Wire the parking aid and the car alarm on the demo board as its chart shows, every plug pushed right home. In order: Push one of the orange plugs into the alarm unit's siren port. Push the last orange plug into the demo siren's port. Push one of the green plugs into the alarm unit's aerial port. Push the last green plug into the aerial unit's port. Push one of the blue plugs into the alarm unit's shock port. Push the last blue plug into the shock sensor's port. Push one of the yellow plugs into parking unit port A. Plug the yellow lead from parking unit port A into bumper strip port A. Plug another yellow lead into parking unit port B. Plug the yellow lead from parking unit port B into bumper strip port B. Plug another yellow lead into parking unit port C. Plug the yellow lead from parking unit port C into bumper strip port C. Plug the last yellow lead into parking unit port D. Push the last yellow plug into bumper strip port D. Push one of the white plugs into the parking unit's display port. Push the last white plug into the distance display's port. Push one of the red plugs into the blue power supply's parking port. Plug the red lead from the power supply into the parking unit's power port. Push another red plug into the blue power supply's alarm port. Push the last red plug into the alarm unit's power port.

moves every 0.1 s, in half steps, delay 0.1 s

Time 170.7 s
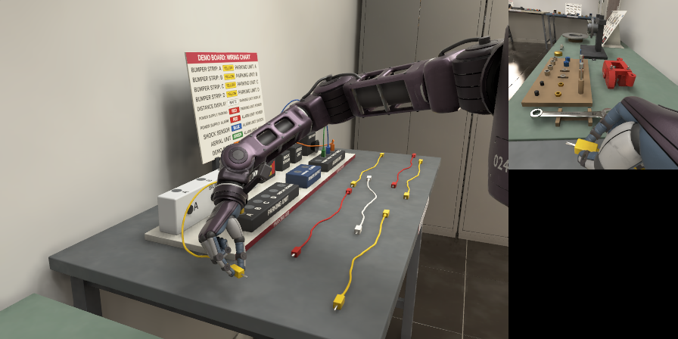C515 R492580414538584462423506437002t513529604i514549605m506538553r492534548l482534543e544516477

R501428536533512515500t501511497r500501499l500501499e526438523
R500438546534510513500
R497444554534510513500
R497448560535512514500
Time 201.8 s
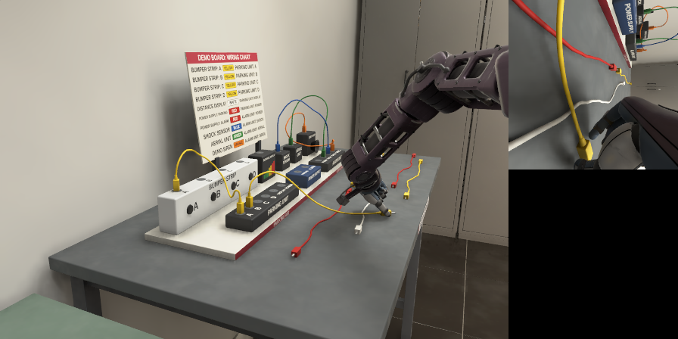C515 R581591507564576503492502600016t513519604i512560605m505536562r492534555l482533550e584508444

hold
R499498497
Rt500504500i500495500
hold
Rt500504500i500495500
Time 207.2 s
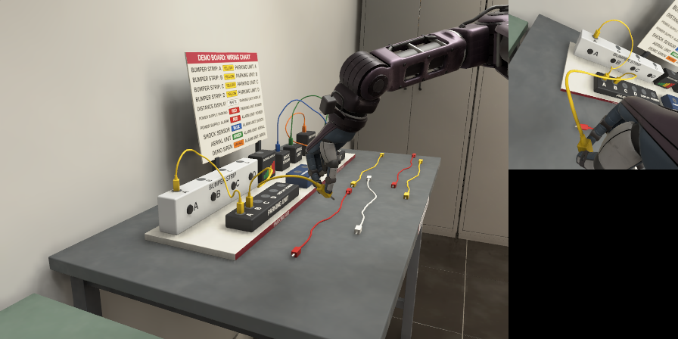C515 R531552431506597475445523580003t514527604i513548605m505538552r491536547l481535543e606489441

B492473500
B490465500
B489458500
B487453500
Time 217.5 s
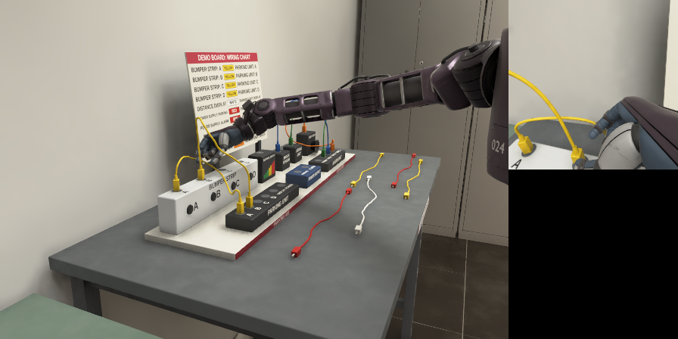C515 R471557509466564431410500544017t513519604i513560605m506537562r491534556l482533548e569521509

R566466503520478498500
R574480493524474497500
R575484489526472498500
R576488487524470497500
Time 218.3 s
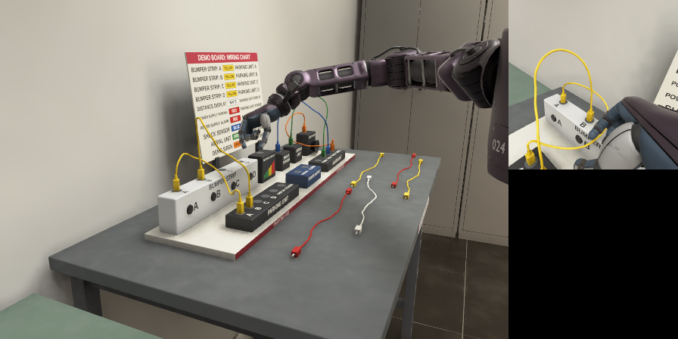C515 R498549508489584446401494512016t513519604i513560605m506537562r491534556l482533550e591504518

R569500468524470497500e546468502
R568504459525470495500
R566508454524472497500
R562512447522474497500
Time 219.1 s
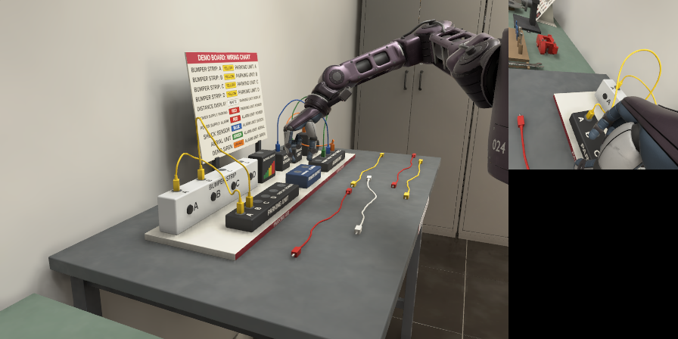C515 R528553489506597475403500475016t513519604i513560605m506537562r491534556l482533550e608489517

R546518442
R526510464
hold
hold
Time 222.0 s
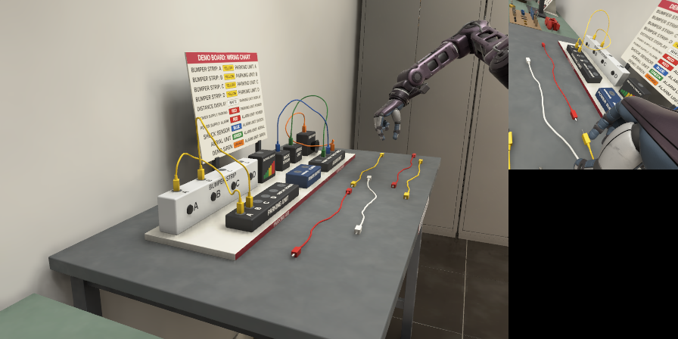C515 R601556573506596474403500475016t513519604i513560605m506537562r491534556l482533550e677482611

B481477500
B486482500
B491489500
B496495500
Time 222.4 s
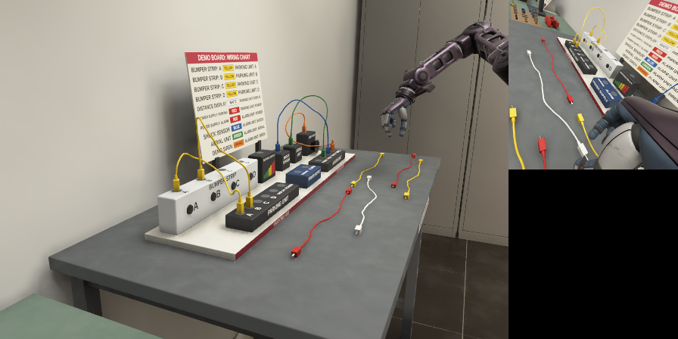C515 R611556586506596474403500475016t513519604i513560605m506537562r491534556l482533550e685482622

hold
hold
hold
hold
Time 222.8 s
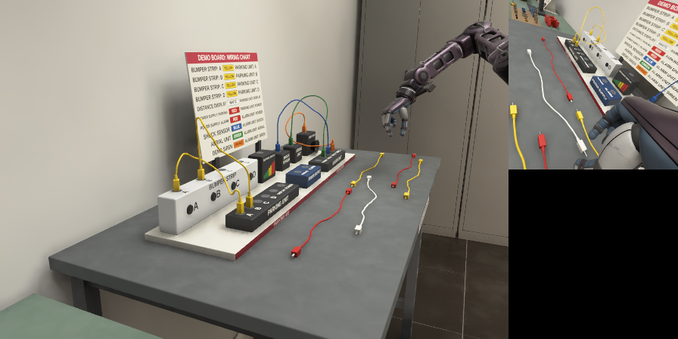C515 R612556587507596474403500475016t513519604i513560605m506537562r491534556l482533550e686482624

hold
hold
hold
R477510486494514500500
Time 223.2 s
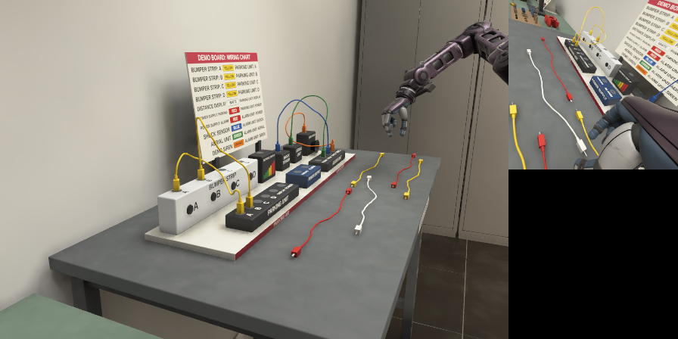C515 R612556588507596474403500475016t513519604i513560605m506537562r491534556l482533550e686483624

R456520475487526500500
R445526467483532501500
R444526467481532500500
R444526467480534502500
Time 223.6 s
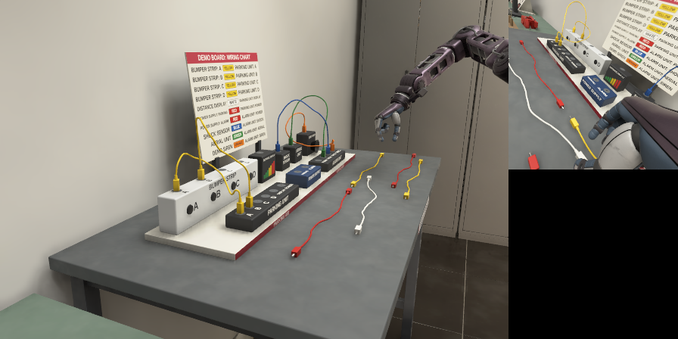C515 R603560583501594465400499492016t513519604i513560605m506537562r491534556l482533550e679485625

R445526469480534502500
R445526469480534502500
R445530469480534502500
R449536471482534503500
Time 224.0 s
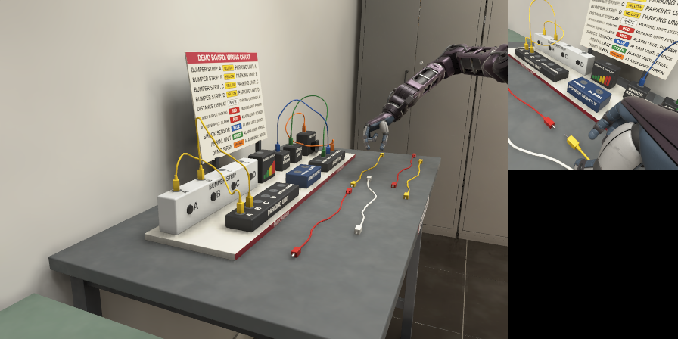C515 R591566576491588453401499516016t513519604i513560605m506537562r491534556l482533550e671500627

R456544475483534501500
R470552482481532500500
R483560488483530501500
R492558491489520501500
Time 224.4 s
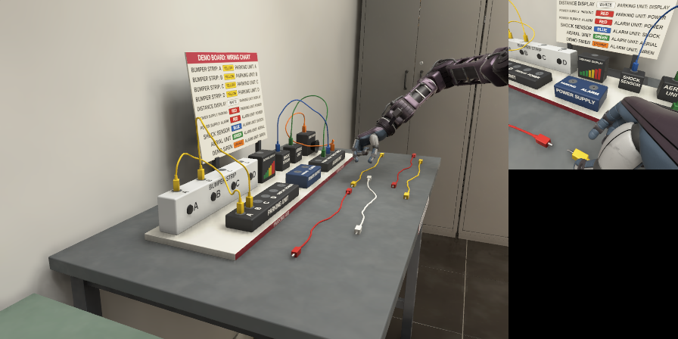C515 R583575572479581445407502538016t513519604i513560605m506537562r491534556l482533550e663512625

R497546495
R501528496
hold
R501500498
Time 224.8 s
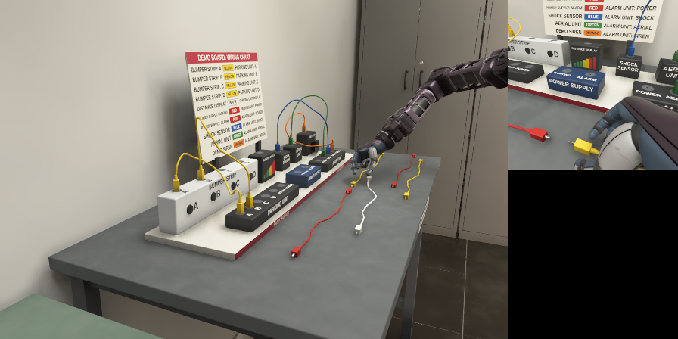C515 R582583571475579444410503543016t513519604i513560605m506537562r491534556l482533550e660519624

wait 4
R498500499
hold
hold
hold
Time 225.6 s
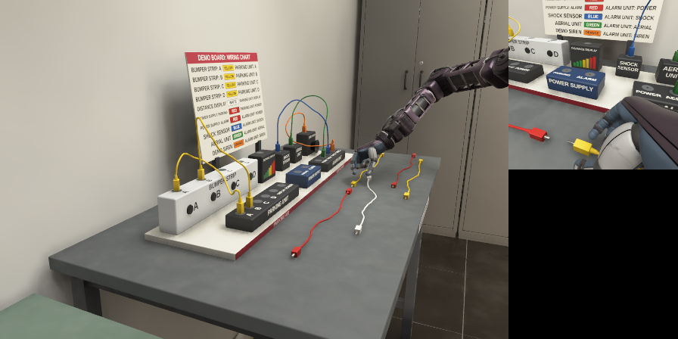C515 R582584571475579444410503543016t513519604i513560605m506537562r491534556l482533550e660519624

R487508496500502500500
R473518493
R468528494500502500500
R477532494500502500500
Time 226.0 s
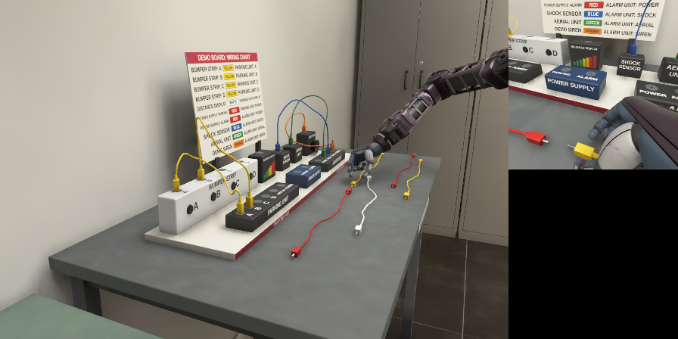C515 R578586570475579444410503544016t513519604i513560605m506537562r491534556l482533550e658521623

R489528496
R497520497
R500510500
hold
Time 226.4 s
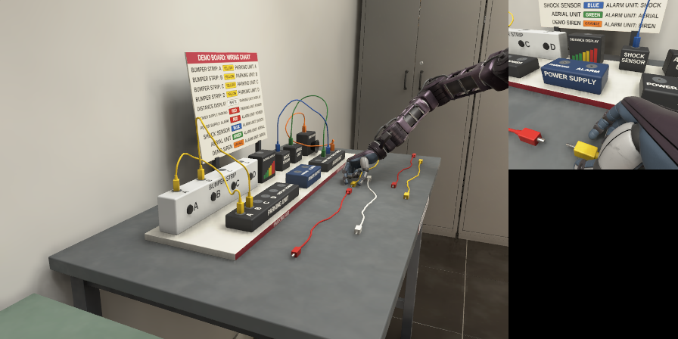C515 R576591570475579444411503545016t513519604i513560605m506537562r491534556l482533550e656526620

hold
Rt500504500i500495500
hold
Rt500504500i500495500
Rt500504500i500495500
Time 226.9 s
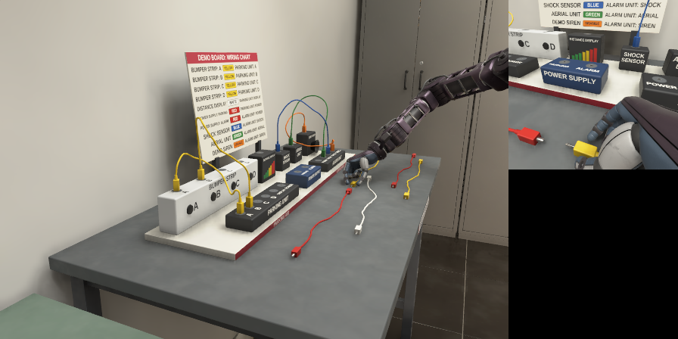C515 R576592570474579444411503545011t513523604i513556605m506537562r491534556l482533550e656527620

R501498496i500495500
Rt499504500i500494500
Rt500504500i501494500
Rt500504500
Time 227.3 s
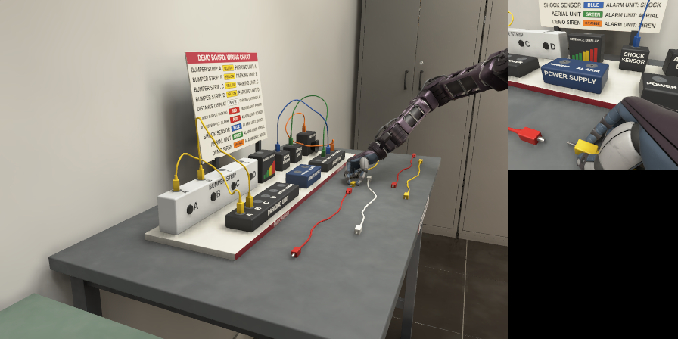C515 R576591570474579444411503545005t513526605i513550606m506537562r491534556l482533550e656527620

Rt501504499i501495498r500500499
Rt501508497i501491496m500500498r500500498l501500498
Rt501512496i502488495m500500497r500500497
Rt501512496l501500498
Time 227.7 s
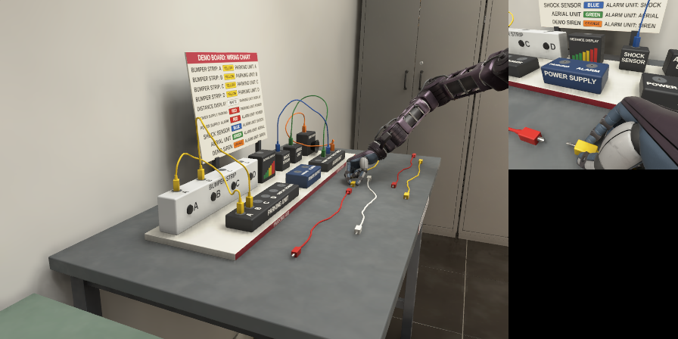C515 R576591570474579444411503545003t513527605i513548605m506537562r491534555l482533550e656526620

Rt501512496m500500497r500500498l501500498
Rr500500498
Rm500500497r500500498l500500498
hold
Rm500500497r500500498l500500498
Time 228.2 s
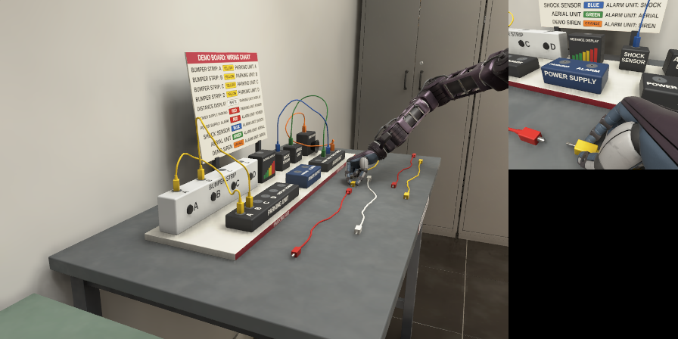C515 R576591570474579444411503545002t513528604i514548605m506537557r492533551l482533546e656527620

hold
Rm500500498r500501498l500501498
hold
Rm500501498r500501498
R500496500
R499478497502500501500
R499456497504498501500
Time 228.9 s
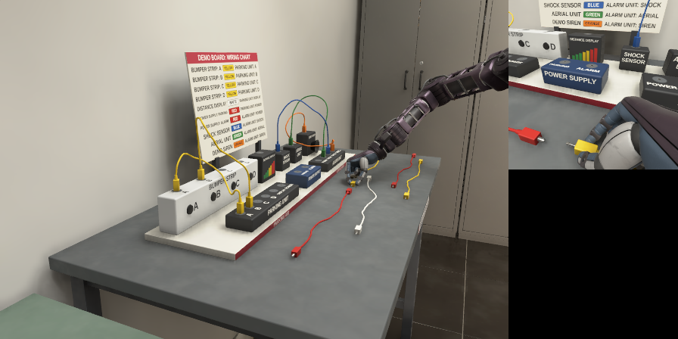C515 R576591570474579444411503545003t513528604i514548605m506538553r492534548l482534544e656526620

R499438497516490503500
R503428497526482504500
R513428500532480506500
R522432505534480507500
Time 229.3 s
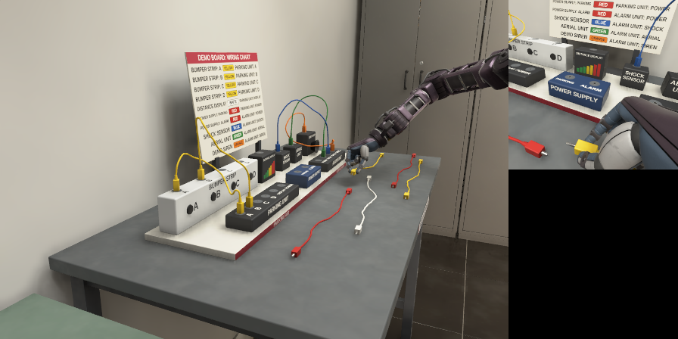C515 R576580570476584451408497539003t513528604i514548605m506538553r492535548l482534543e656520622

R534438511534480507500
R543444516532480506500
R551450519532478506500
R555458520532478506500
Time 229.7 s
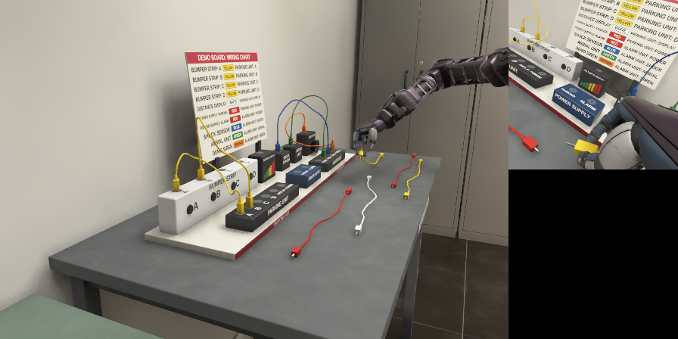C515 R582567573478592469404485524003t513528604i514548605m506538553r492535548l482534543e662511625

R558462523527474507500t502512496r500501499l500501499
R555466524520470504500
R546474519512470502500e558446498
R537480516508476501500e546458494
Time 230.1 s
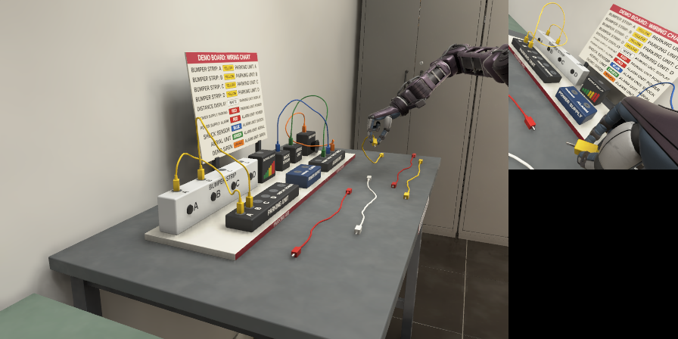C515 R592560578477596482403478505003t513528604i514548605m506538553r492535547l482535543e674498627

R529482514506478502500
R529482514506478502500
R539478517510474501500
R546476519512472502500
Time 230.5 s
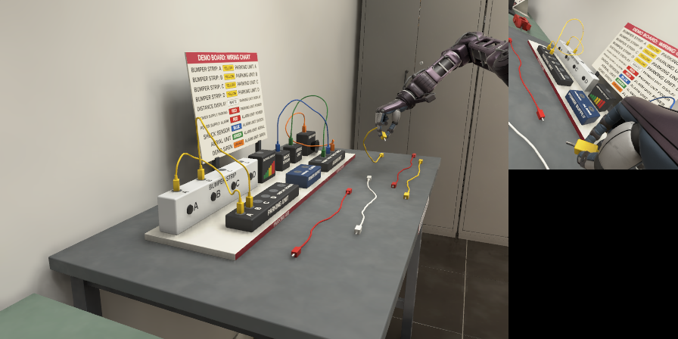C515 R601555582479597484404476484003t513528604i514548605m506538553r492535547l482535542e683489625

R534482513508480502500
hold
hold
hold
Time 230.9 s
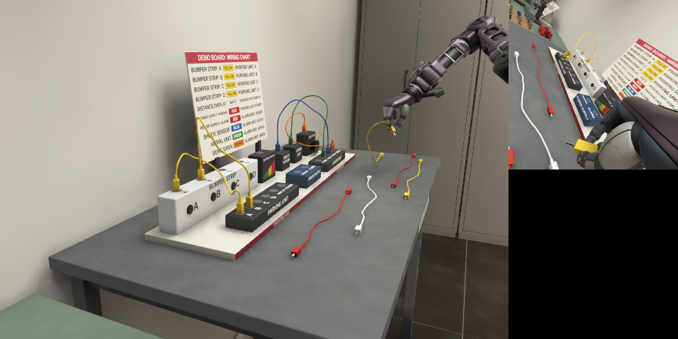C515 R607552585479597487408476470003t513528604i514548605m506538553r492535547l482535542e688478622

hold
hold
hold
R501500496
hold
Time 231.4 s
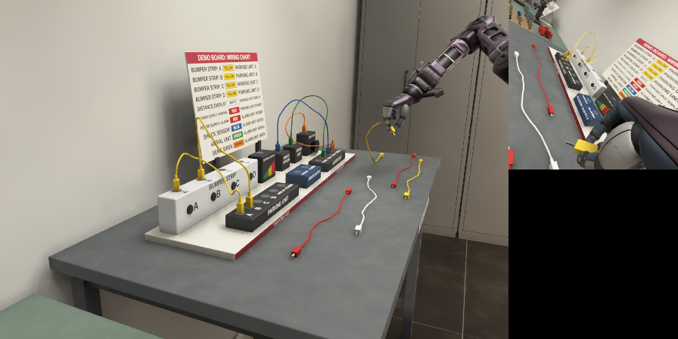C515 R607552585480597487408476470003t513528604i514548605m506538553r492535547l482535542e688478622

hold
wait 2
R499500497
B502503500
B506508500
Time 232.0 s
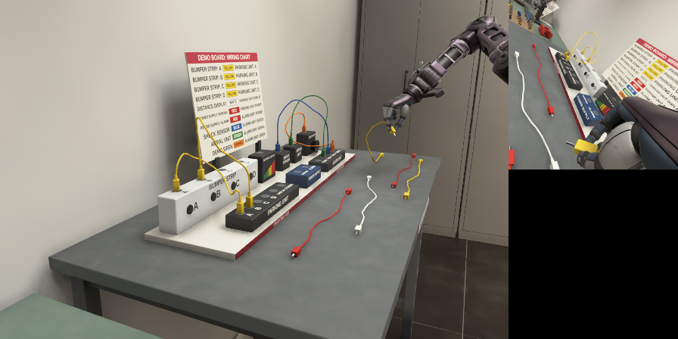C515 R607552585480597487408476470003t513528604i514548605m506538553r492535547l482535542e688478622

B512514500
B517520500
B521526500
B525531500
